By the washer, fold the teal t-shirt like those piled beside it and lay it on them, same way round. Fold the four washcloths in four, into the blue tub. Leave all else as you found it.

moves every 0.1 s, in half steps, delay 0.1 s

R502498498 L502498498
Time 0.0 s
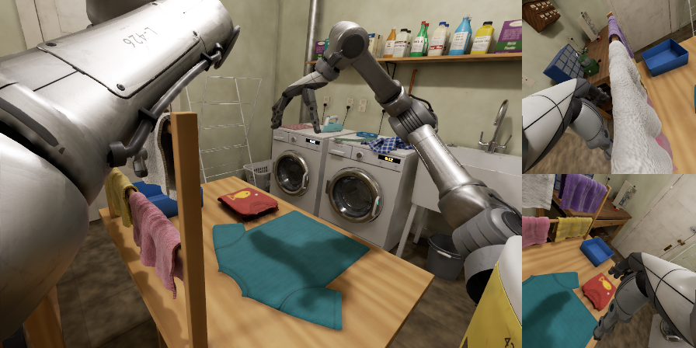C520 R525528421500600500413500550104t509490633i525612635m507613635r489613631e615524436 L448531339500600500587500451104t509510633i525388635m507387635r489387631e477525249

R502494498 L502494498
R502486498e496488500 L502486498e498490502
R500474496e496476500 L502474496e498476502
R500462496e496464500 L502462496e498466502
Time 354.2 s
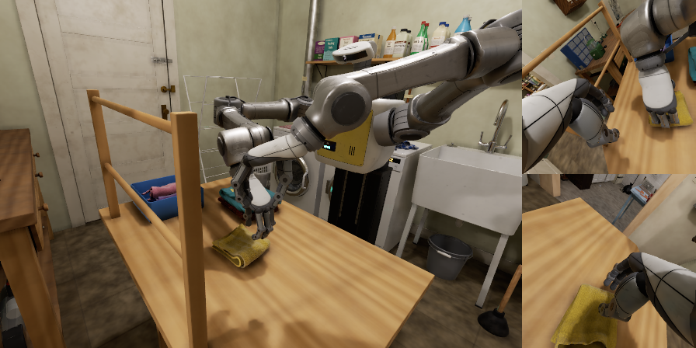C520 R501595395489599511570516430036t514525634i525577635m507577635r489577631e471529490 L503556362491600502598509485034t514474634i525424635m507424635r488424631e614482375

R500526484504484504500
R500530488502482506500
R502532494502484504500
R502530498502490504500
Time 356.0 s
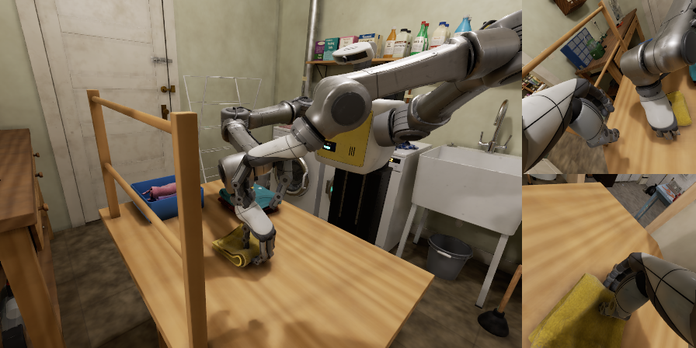C520 R500609392480597515578525443030t515527634i525573635m507573635r489573631e478536482 L503556362491600502598509485034t514474634i525424635m507424635r488424631e614482375

R496500506504500506500t501505500i500495500m500495500r500495500
R496500506504500506500t501505500i500495500m500495500r500495500
R496500506504500506500t501506500i500495500m500494500r500495500
R496500506506502508500t501506500i500494500m500494500r500495500
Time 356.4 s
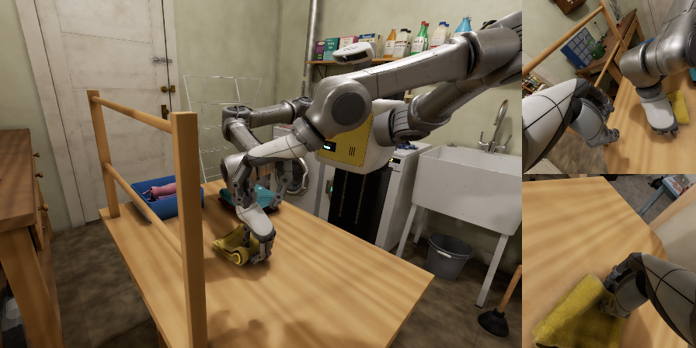C520 R499609392476595518577530444021t515530635i525568636m507567636r489566631e480535480 L503556362491600502598509485034t514474634i525424635m507424635r488424631e614482375

R496502506506502508500t501507500i500494500m500494500r500495500
R498502506504500506500t501503499i500493499m500493499r500495500
R496502506504500506500i500493499m500493499r500495500
Ri499493500m500492499r500494500 L500498504
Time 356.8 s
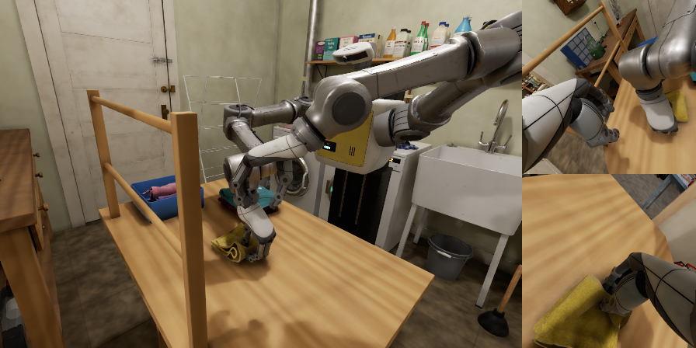C520 R498609393471593522575536444017t515529636i526562636m507562636r489561632e481534478 L503556362491600502598509485034t514474634i525424635m507424635r488424631e614482375

Ri499494500m499493499r500494500
Ri499493499m499493499r500494500
Rt501509498i500495498m499497498r500495499
Rt502516497i499493498m500495498
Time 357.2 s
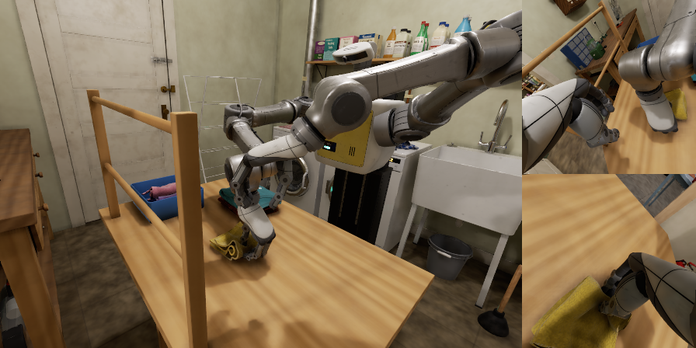C520 R498609393470593522574538445015t514526636i525558637m506557637r489555632e481533478 L503556362491600502598509485034t514474634i525424635m507424635r488424631e614482375

R500498504t503523494i498490496m500494496
Rt503527493i497488495m500493496
Rt503526493
Rt503526493m499493497
R500496504t503525493
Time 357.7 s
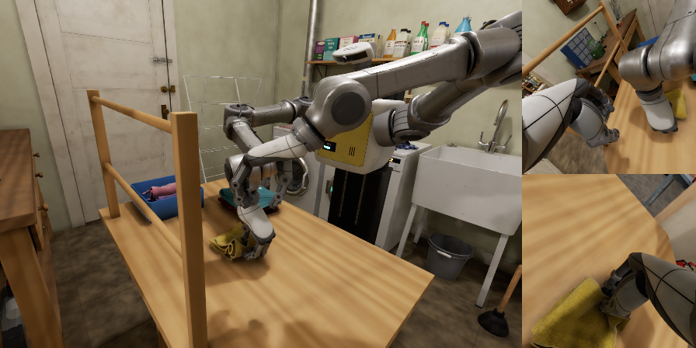C520 R498609393470593523574538445012t515528635i525555636m507557636r489553632e481533478 L503556362491600502598509485034t514474634i525424635m507424635r488424631e614482375

R500484504t503525493
R498470506t503525493i497489496
R494460508t503525493
R492456508t503525493e496474502
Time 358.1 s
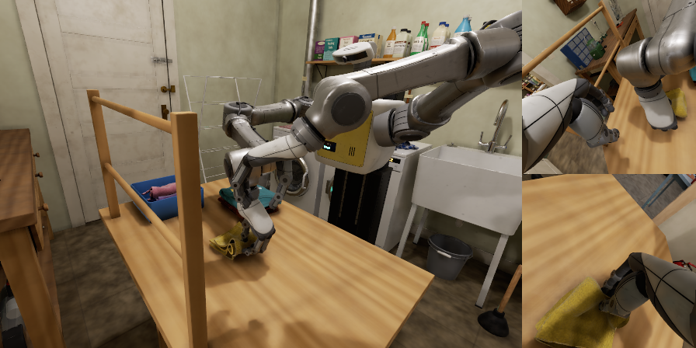C520 R497605394470593522574538445011t515529635i525556636m507557636r488553632e481532479 L503556362491600502598509485034t514474634i525424635m507424635r488424631e614482375

R492452510t503525493m500492497
R490448512t503525493i498488496
R486446514500502500500t503525493
R482442516500506498500t503525493i498487495m499491496
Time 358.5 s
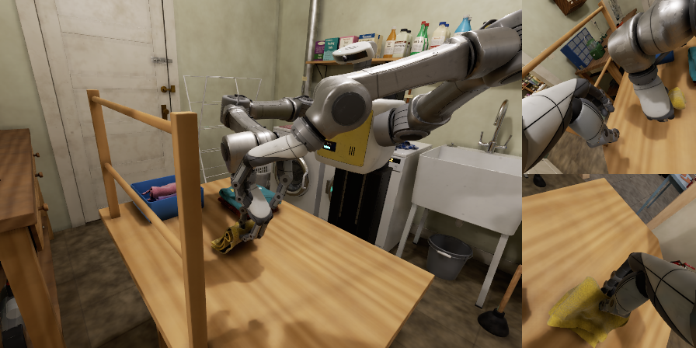C520 R495595395470593522574537445010t515529635i525555636m507557637r488553632e478525481 L503556362491600502598509485034t514474634i525424635m507424635r488424631e614482375

R478438520500508498500t503526493
R471436523498508498500t503526492e483466524
R467438527498508498500t503527492m498490496e483464524
R465440529498508498500t503527492i495488495
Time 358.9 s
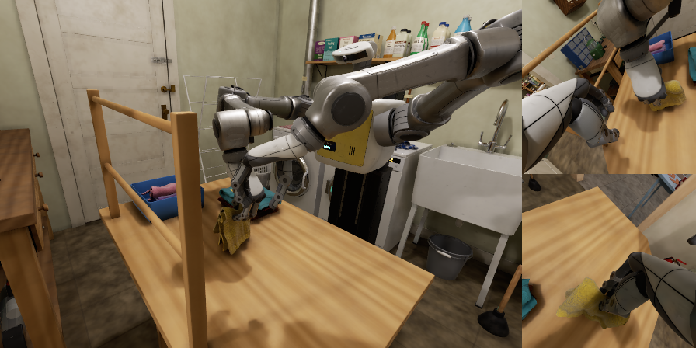C520 R490582399472593523572536440010t515529636i527554636m508557637r488553632e475518486 L503556362491600502598509485034t514474634i525424635m507424635r488424631e614482375

R461446531498508498500t503527492
R459450531498506498500t503527492
R455456533500506498500t503527492
R453460537500506498500t503527492
